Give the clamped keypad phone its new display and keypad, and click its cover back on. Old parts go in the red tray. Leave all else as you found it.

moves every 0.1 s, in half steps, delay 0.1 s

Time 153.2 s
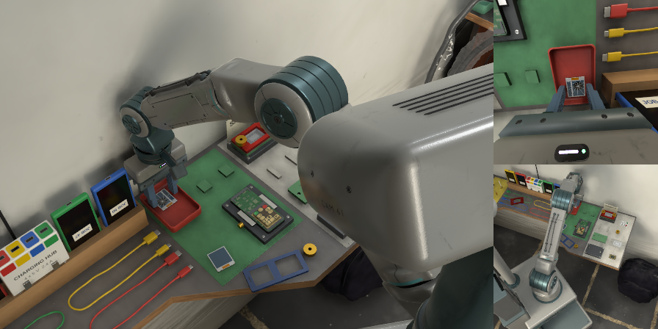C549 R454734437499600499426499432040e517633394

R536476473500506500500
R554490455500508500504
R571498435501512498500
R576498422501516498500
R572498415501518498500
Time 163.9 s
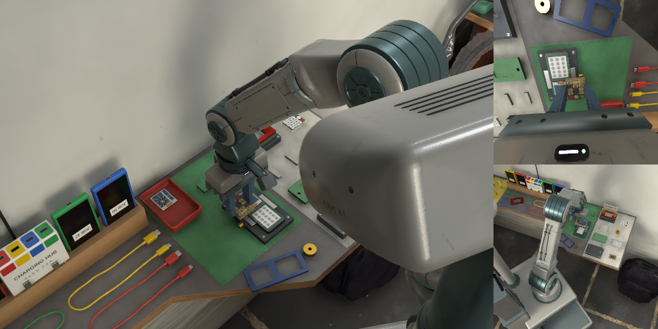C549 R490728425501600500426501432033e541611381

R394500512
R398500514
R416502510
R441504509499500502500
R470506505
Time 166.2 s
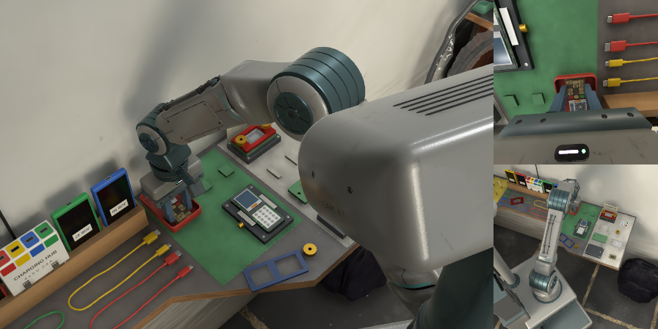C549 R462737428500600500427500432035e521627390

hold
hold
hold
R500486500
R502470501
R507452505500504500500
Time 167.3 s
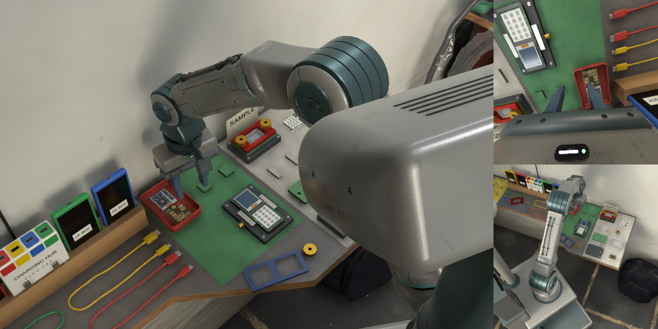C549 R471726436500600500414500449044e527621388

R583500573500558500500
R581500577500558500500
R581500579501558498500
R579500578499558497500
R576500579500558500500
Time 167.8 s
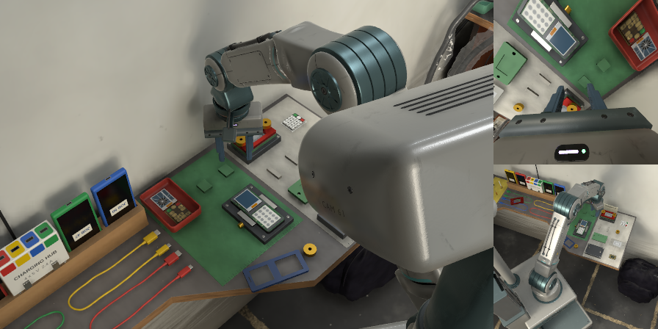C549 R493726456500600500400500500044e533622393

R575502581500558500500
R575502581500558500500
R575500583500558500500
R572500584500558500500
R569502581500556500500
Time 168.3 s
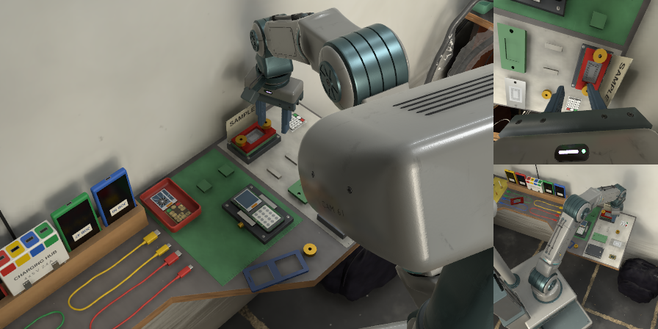C549 R512726478500600500414500552044e538628403

R555506567500544500500
R543510549501532498500
R519524527503518499500
R506534511502508501500
R499532502
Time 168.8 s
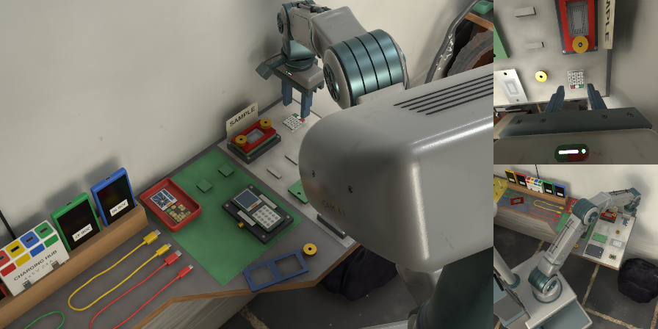C549 R523730491500600500434500575044e540637412

R500524500
hold
R501504498
hold
hold
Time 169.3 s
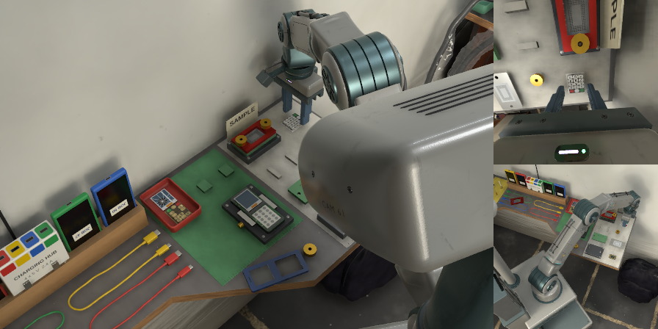C549 R523734491500600500435500576044e540639414

R496506499500498500500
R493512497500496500500
R493518497
R498518499
R500512500
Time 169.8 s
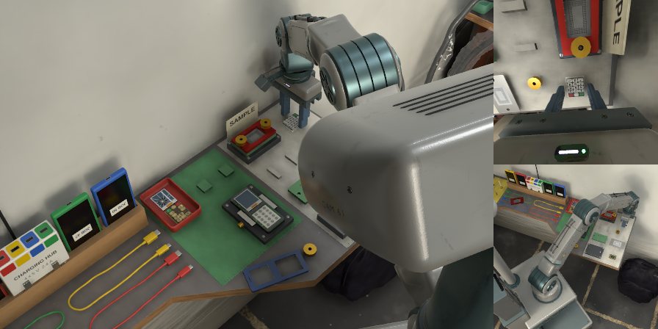C549 R522736491500600500433500574044e539640414

hold
hold
R500500500500500500486
hold
hold
R502500501500500500495
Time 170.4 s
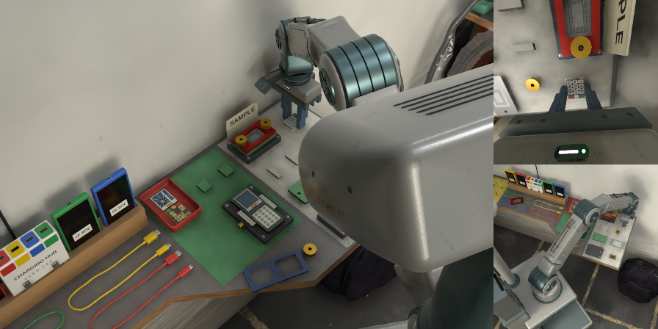C549 R522737491500600500433500574033e539640415

hold
hold
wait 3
R499500497
hold
hold
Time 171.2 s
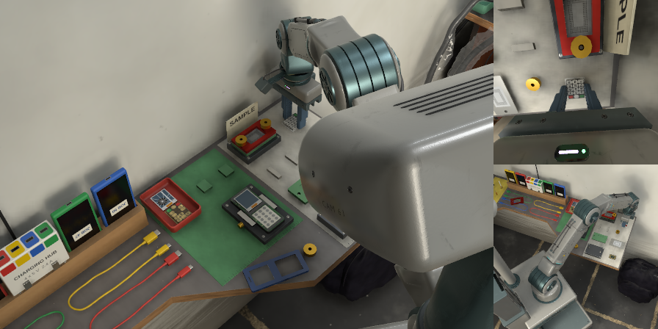C549 R522737491500600500433500574033e539640415

hold
R499484502
R499468502
R500448500
R500440496500496500500
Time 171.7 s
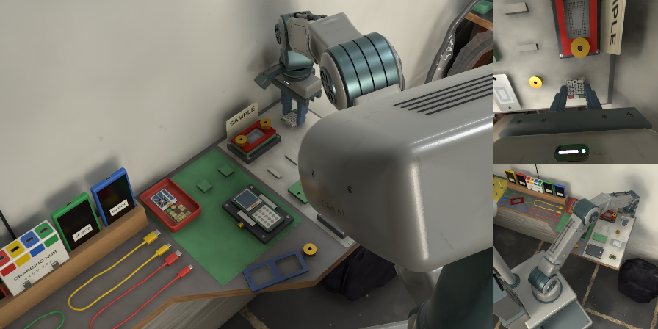C549 R522733491500600500433500574033e539639414

R495454479500484500500
R488476459500470500500
R482492431498452499500
R476496407498438499500
R475498394500430500500
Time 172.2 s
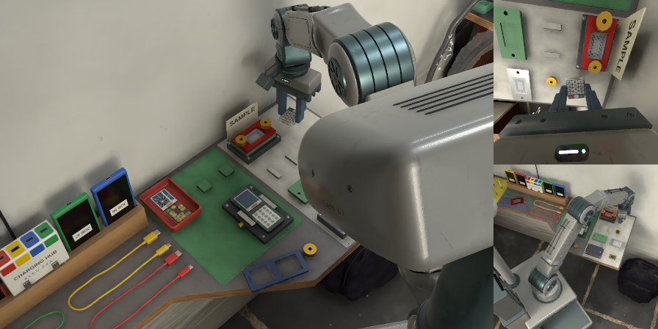C549 R519725480500600500416500554033e541630406

R472498390500430500500
R472498390500430500500
R472498390498430499500
R474498391498430499500
R473500393498430499500
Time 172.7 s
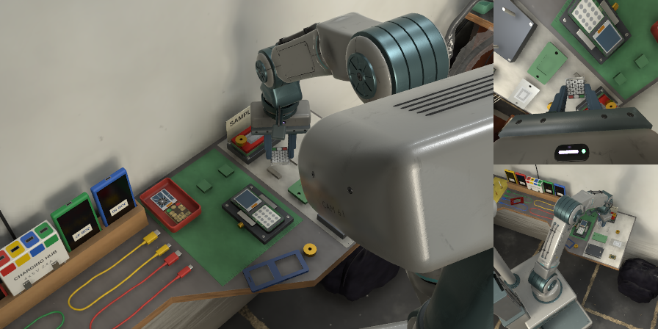C549 R512725451500600500400500492033e544616391

R473500393500430500500
R475504395499432502500
R480514415497442501500
R486526438498456499500
R492528467498474499500
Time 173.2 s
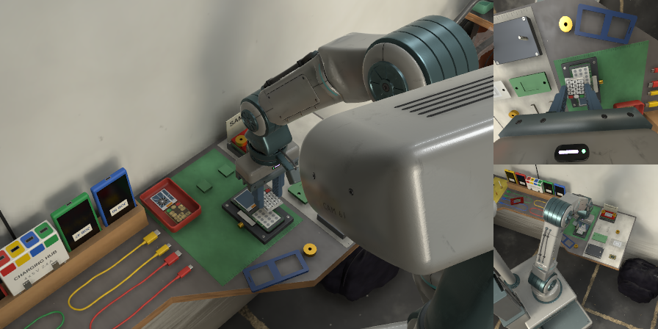C549 R507727426500600499421500438033e547608379

R496522483500490500500
R499512497
hold
hold
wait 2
R500504500
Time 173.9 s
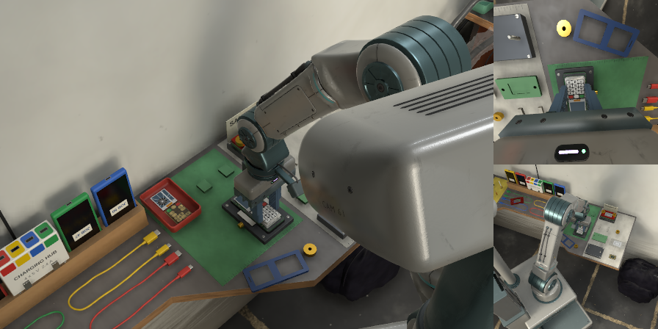C549 R506731423501600500426500432033e546609380

R500508500
R501510498
R500510500
hold
R500502500
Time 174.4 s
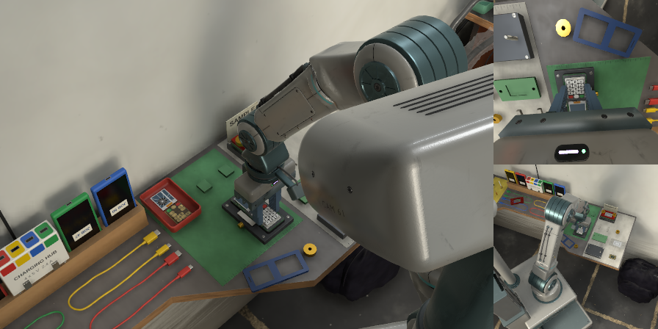C549 R506733423501600500426500432033e545610381

hold
hold
R500500500500500500511
hold
hold
hold
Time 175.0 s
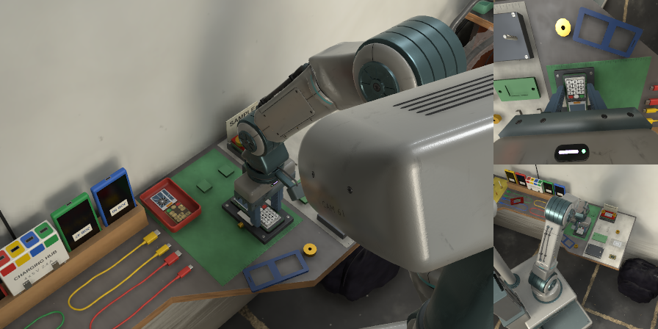C549 R506733423501600500426500432044e545610381

hold
R502488501
R501478498500496500500
R502478490500482500500
R504486480500466500500
R505492465500448500500
R506496453499436502519
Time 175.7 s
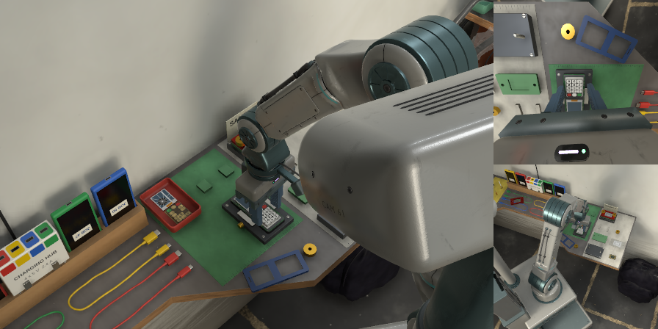C549 R506730421501600500436500424044e547608378

R507500438499430502500
R509500433500428500500
R511498429500428500500
R509498435500430500500
R508500447499434502500
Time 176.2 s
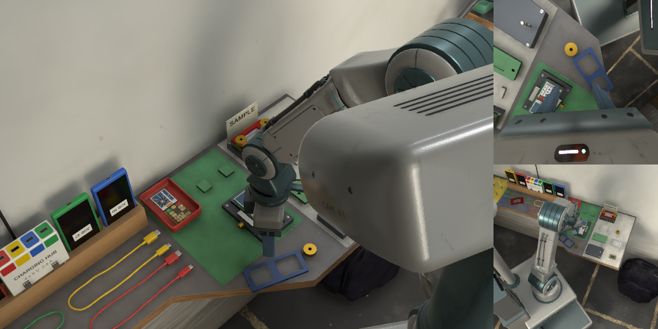C549 R508729405501600500493500400063e552604371

R505504459499442502500
R503514475500460500500
R501524486500478500500
R501524496
R501518498500498500500
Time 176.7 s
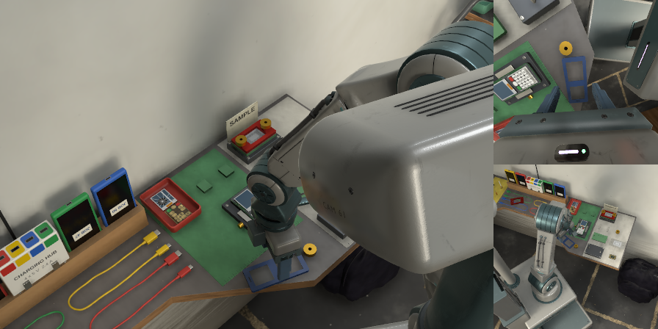C549 R509732396500600500536500407063e554603369

R500510500
hold
hold
hold
R500508500
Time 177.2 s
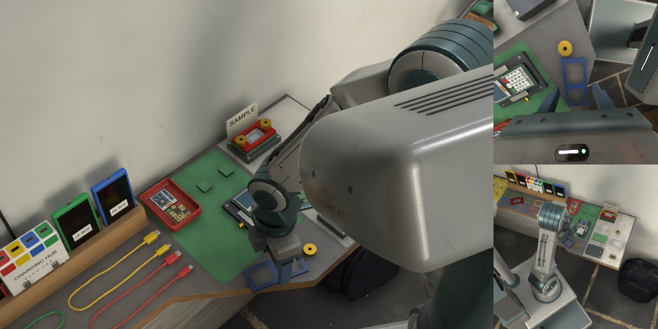C549 R510734395500600500537500407063e552604371

R501518498
R501524498
R500524500
R500516500
hold
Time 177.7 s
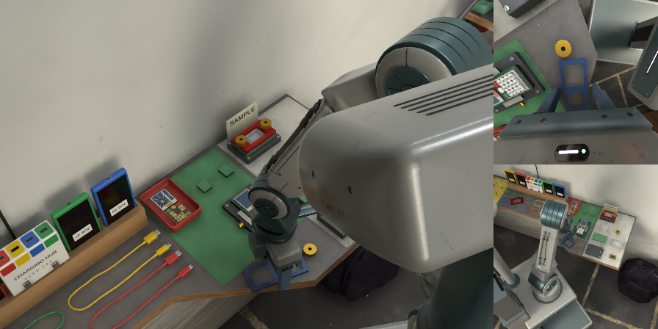C549 R509740395500600500537500407063e549606374

hold
R503498499500500500471
hold
R500500500
hold
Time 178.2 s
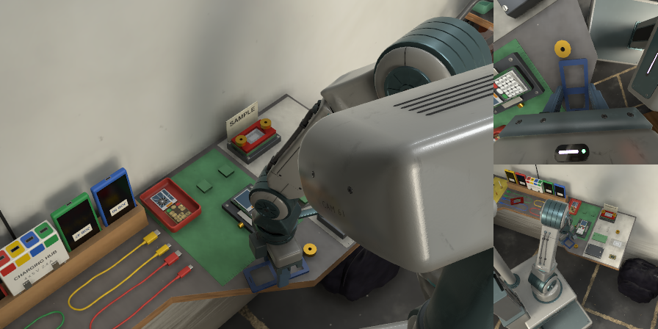C549 R510739395500600500537500407048e549606374

hold
hold
R500486500
R500470500
R501454503
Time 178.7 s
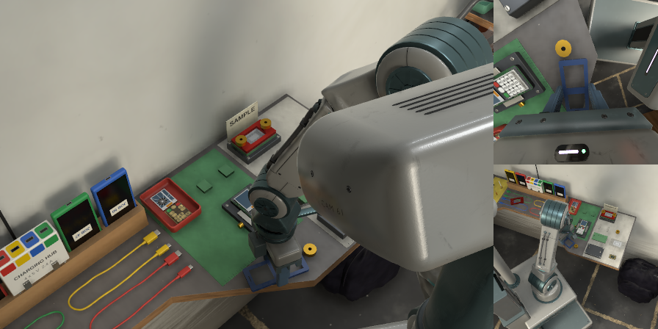C549 R510738395500600500537500407048e550605374

R500450504500506500500
R496462516500522500500
R492482531500540500500
R486496552498558499500
R482500568498570499500
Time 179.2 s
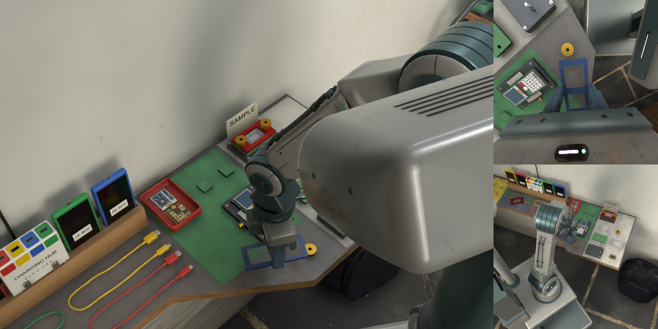C549 R508729400500600500517500401048e554603367

R480500578500574500500
R480502583502576501500
R479502580500576500500
R481502574500574500500
R486502557501564498500
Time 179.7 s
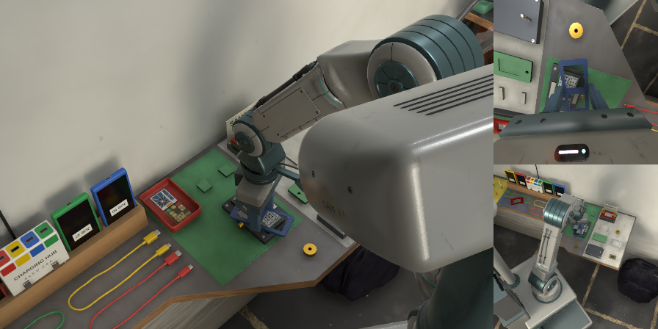C549 R503729420500600499451499413048e548607378

R491504539503550499500
R495508519502530501500
R497512507
hold
R500502500500500500500
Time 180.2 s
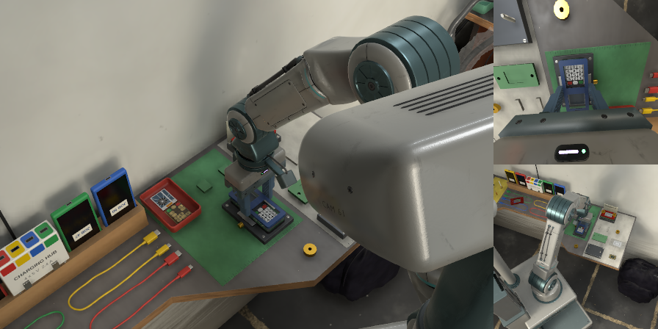C549 R501731428500600500426500432048e544611382

hold
hold
R500506500
R500510500
R502510501
R502508501
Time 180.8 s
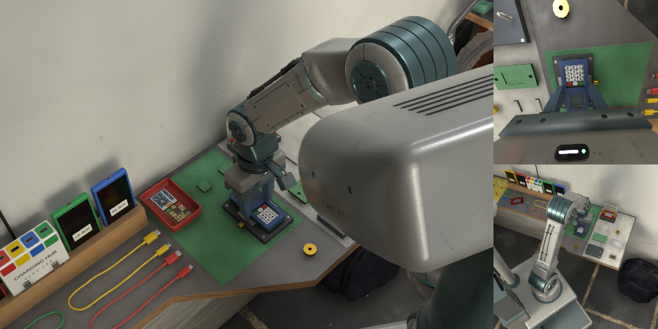C549 R501732428500600500426500432048e543611383

R501508498
R500508500
R500508500
R500512500
R500518500
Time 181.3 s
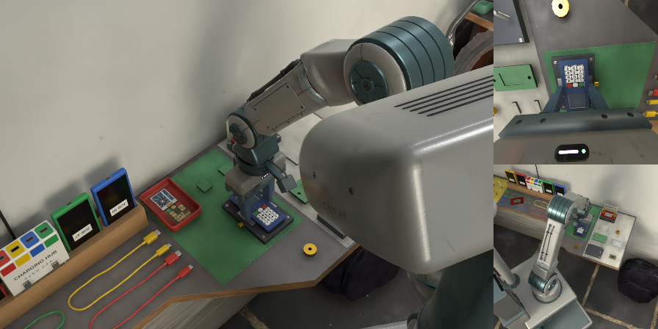C549 R501733428500600500426500432048e543612384

R500522500
R500524500
R500526500
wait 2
R500518500
R500510500500500500500
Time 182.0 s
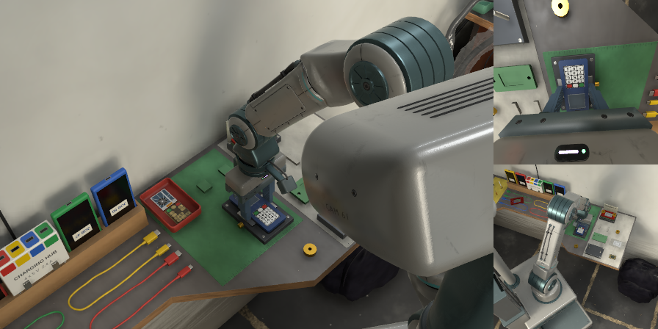C549 R501734428500600501426500432048e543612384

R500504500
R500498500
R500496500
hold
hold
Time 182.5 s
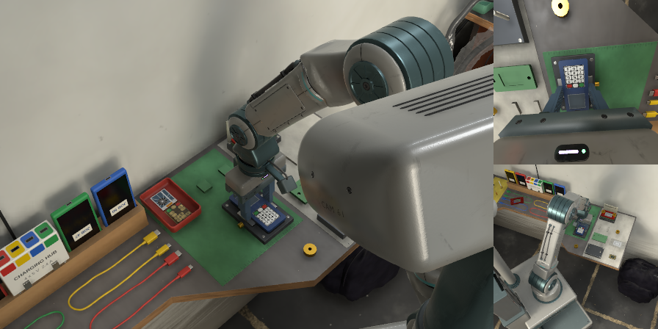C549 R501734428500600501426500432048e543612384

R500500500
hold
hold
hold
R500500500500500500514
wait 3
R500494500
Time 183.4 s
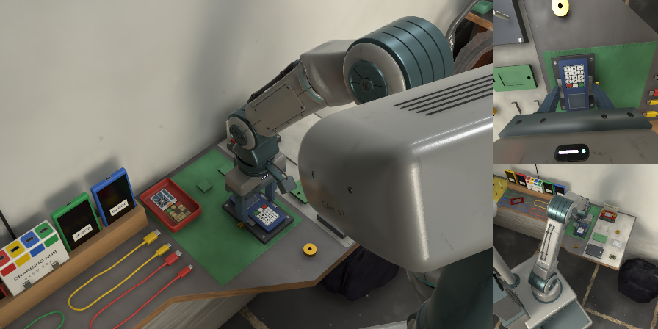C549 R501734428500600501426500432062e543612384

R500480500
R500462500
R500438500
R500422500
R500414500
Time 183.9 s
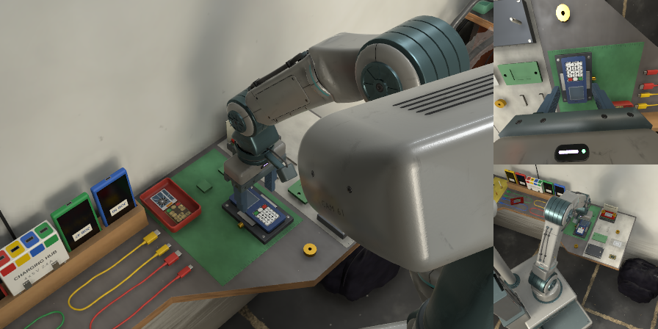C549 R501724428500600501426500433062e546609380

R500424500500500500513
R500444500
R502468501
R499486502
hold
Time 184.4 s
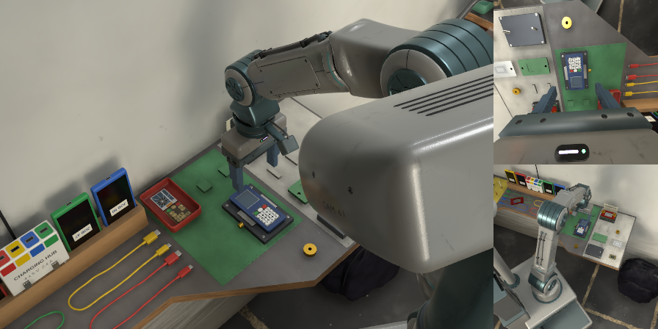C549 R501709427499600501426500433075e551605372

R500500500
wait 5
R502500501
hold
hold
hold
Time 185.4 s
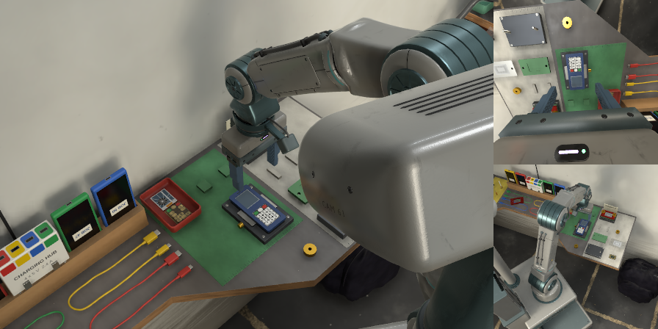C549 R501709428500600501426500433075e551604372

hold
hold
hold
hold
hold
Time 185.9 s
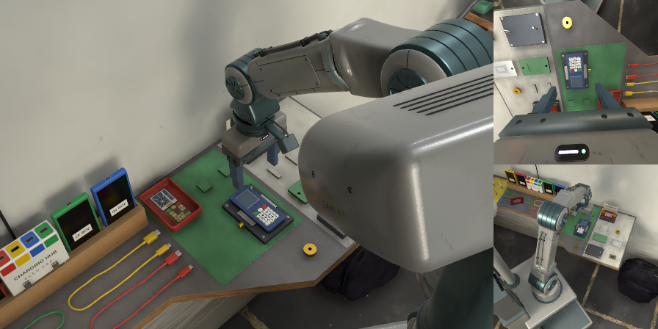C549 R501709428500600501426500433075e551604371

hold
hold
hold
hold
hold
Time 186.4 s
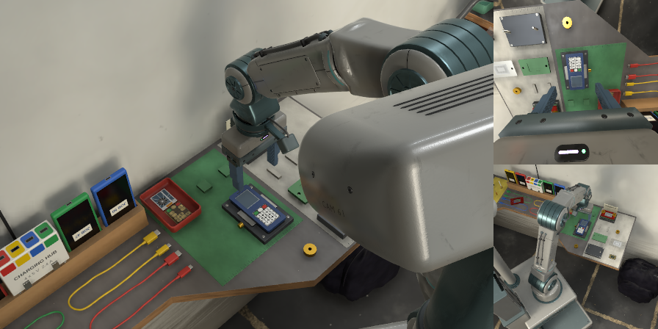C549 R501709428500600501426500433075e551604371

done
